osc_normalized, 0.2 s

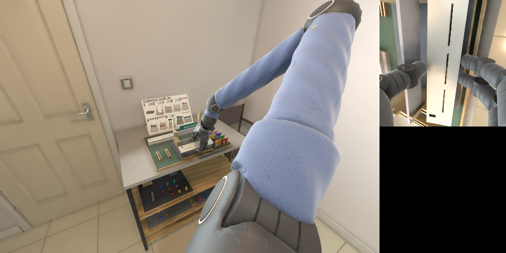R 422 -804 92, 37 -26 -89, -73 51 -46, 48, tips 0 -35 176, 15 36 178, -15 36 178. Base. Head -62 28. Camera 95 -90 653, 41 -77 -48, -88 -47 0

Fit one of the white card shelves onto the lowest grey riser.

[-0.026, 0.016, 0.008, -0.065, -0.094, 0.002, 0.43, 0.000, 0.017, 0.007, 0.000, -0.023, 0.001, 0.000, -0.023, 0.001, 0.000, 0.000, 0.000, 0.000, 0.000]
